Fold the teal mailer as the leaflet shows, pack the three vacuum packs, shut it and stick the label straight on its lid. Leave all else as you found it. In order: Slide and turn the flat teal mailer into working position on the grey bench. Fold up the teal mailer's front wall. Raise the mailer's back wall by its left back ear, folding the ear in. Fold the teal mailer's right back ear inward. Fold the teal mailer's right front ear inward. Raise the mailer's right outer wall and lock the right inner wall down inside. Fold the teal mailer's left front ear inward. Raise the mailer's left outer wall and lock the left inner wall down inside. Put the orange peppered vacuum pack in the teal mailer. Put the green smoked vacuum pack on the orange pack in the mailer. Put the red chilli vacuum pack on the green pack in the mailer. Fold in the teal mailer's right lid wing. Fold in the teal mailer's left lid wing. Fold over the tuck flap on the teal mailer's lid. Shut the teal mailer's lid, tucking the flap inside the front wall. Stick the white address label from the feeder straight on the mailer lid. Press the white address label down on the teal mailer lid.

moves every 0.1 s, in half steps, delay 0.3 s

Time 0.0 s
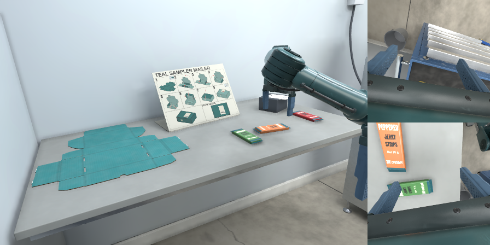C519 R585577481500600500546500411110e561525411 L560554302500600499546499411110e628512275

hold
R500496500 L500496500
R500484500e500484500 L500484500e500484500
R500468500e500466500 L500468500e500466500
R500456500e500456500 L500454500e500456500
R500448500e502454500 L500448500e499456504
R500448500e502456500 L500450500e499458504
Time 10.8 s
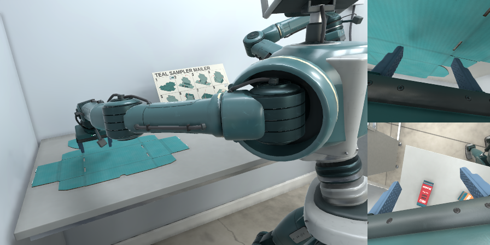C519 R655535501532594484437509423110e571518515 L407598466478583551408500462090e463542378

R477444459489506469500e510560509
R468444463490506467500e510562509
R461446466490506465500e515566506
R454448470491504463500e520566503
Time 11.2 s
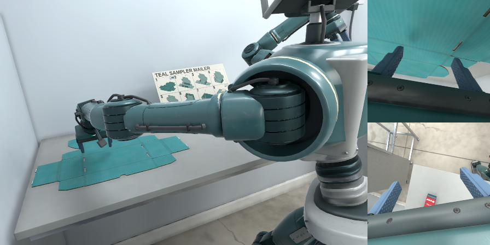C519 R653524493550583476436517425110e572531518 L407598466478583551408500462090e463542378

R446452475491502463500e524568502
R440460477491500461500e527568498
R435468480491500459500e532568495
R430474485490498458500e537566492
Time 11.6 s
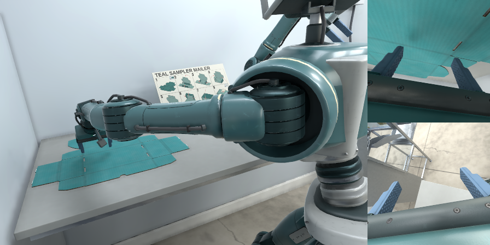C519 R644512486570565469440529426110e576545518 L407597466478583551408500462090e463542378

R427482486488496458500e542564490
R420488483481500458500e548560489
R404492473470516462500e556554489
R384496462462540468500e560544490
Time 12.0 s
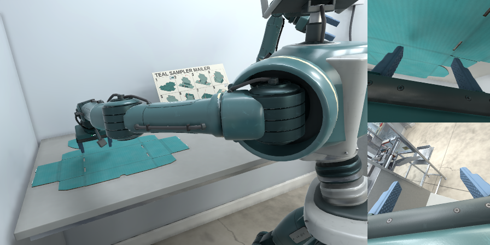C519 R629506482587538467453541422110e584560517 L407598466478583551408500462090e463542378

R371500456464558477500e555528493
R361504454469568484500e542512496
R348506455473572493500e523504497
R332506453477574501500e500498500
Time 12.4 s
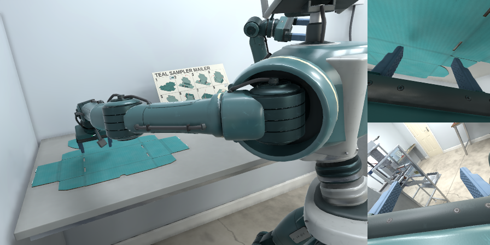C519 R607505475585504447449536422110e595569515 L407598466478583551408500462090e463542378

R319504450481574510500e481492504
R307506449487576521500e464486506
R295508452492578531500e455482506
R289516461501578539500e453478505
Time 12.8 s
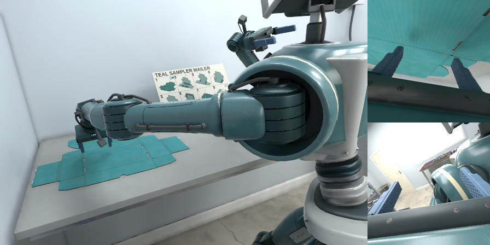C519 R574506465548487413417526450110e596570514 L407598466478583551408500462090e463542378

R282522472508578545500e450474502
R278524483509576541500e449474500
R292522493493564519500e448480496
R317522501466544486500e453492491
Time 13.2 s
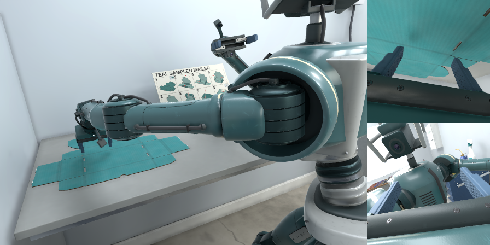C519 R530510455499489401400502501110e585565515 L407598466478583551408500462090e463542378

R335534509440530452500e462500489
R338562522424526430500e466506486
R336600532425530418500e467508484
R341630538431534413500e465508481
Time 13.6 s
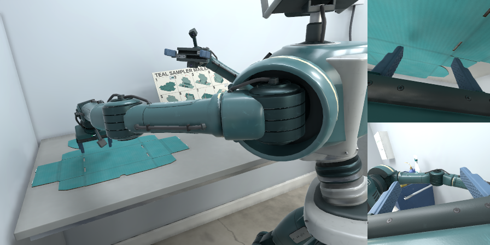C519 R489516452462478410408504538110e575564513 L407598466478583551408500462090e463542378

R359632540436536415500e463498483
R384602538439534419500e460486486
R406560533439532428500e461468493
R424530527440530434500e456458494
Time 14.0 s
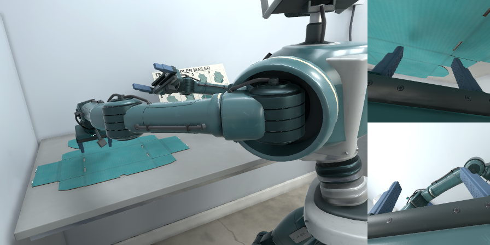C519 R455540458428471438441572535110e567565509 L407598466478583551408500462090e463542378

R440518518441528436500
R454512510442528441500
R469518499446526442500
R483524492453526441500e465448490
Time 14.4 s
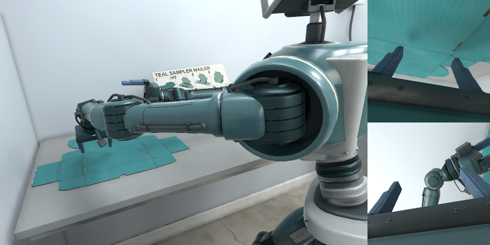C519 R436553464407494464493600503110e558558507 L407598466478583551408500462090e463542378

R496532485456526442500e468448488
R509534480462526444500e472452487
R520536476466524444500e475458486
R531534475470524445500e473456483
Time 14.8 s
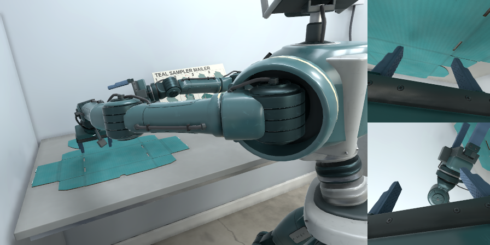C519 R431558463406526480532587464110e551548504 L407598466478583551408500462090e463542378

R539530474476524447500e479456485
R548526472481524450500e481456485
R554524474483524451500e481460483 Le500500500
R557520477487522452500e482464481
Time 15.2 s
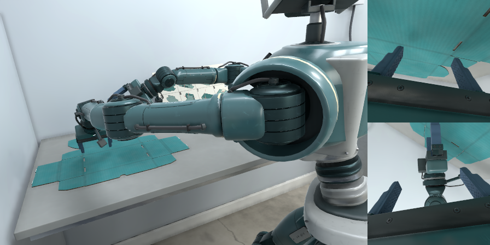C519 R436565458420559486553557437110e546539501 L407598466478583551408500462090e463542378

R559514479492520455500e484466482
R560510480496520458500e488464483
R560506482497520462500e491466486
R559502486498518465500e491470486
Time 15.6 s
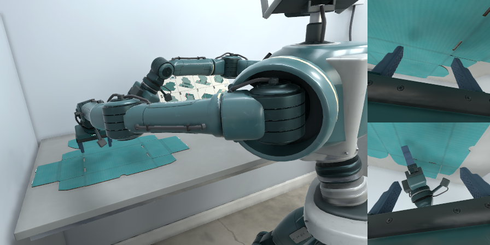C519 R448570453444582491556529422110e542531498 L407598466478583551408500462090e463542378

R557498487500516467500e491474486
R552496490501514469500e491478486
R547494491503512472500e493478486
R543494492504510476500e495482488
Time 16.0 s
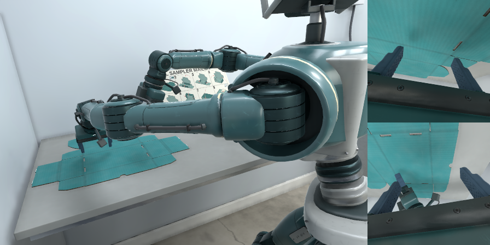C519 R461571450468595496550513414110e540524495 L407598466478583551408500462090e463542378

R539494493503510478500e495484488
R534492496504508483500
R527492498503506486500
R521494497503506488500
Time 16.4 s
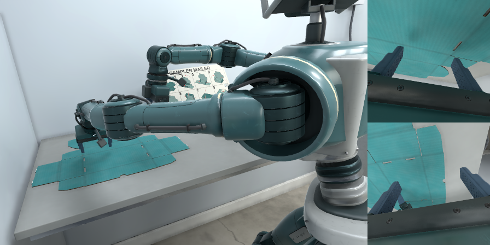C519 R471570448487599500543506410110e539520492 L407598466478583551408500462090e463542378

R515494497502504490500
R511496498501502494500
hold
hold
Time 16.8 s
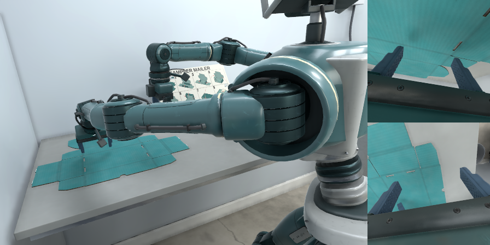C519 R476568447497600503539504408110e539518491 L407598466478583551408500462090e463542378

hold
R487524495500500500460
R472546489500500500460
R466556488500500500460
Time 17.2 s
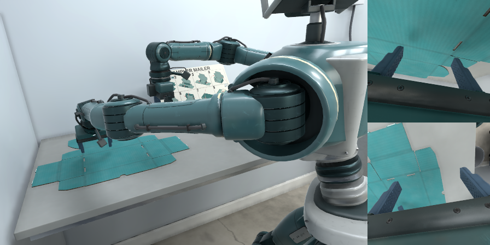C519 R477568447498600503539504408110e539518491 L407598466478583551408500462090e463542378

R468554488500500500460e478524474
R468554488500500500460e480522472
R467554490500500500460
R469554491500498500460
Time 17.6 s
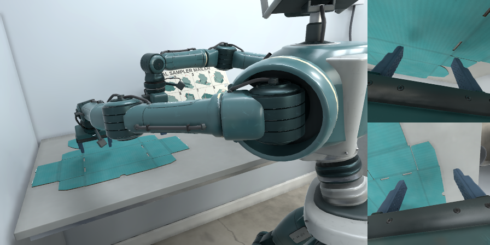C519 R471579445499600503539503408079e534524486 L407598466478583551408500462090e463542378

R470554489500498500460
R474558490500500500460
R477560492500500502460 L500502500
R484560496500500502466 L494516501500502500500
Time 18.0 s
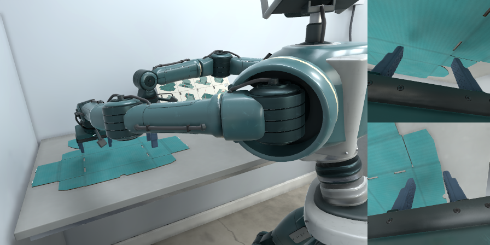C519 R464590443499600503539503408043e529530479 L407598466478583551408500462090e463542378

R492558498 L489532502
R496544499 L491534502
R499528498 L498528501
R500518500 L500522500
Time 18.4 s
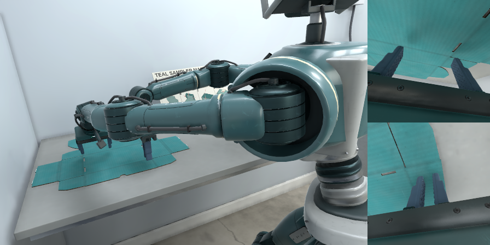C519 R461603442499600503539503408007e527538475 L406601466479583551407500462090e464545380

R502516500e497502497 L500522500
R500514500 L500518500
hold
hold
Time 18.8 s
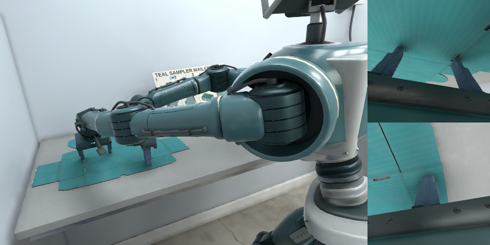C519 R461607441498600503539504408000e527540474 L405605467479583552407500462090e466547382

R516514502500496498500 L512518493495496497500
R534514502500492498500 L527518484491492496500
R559514504500486498500 L546518472487486493500
R575514506500480498500 L562520464484482490500e478468454
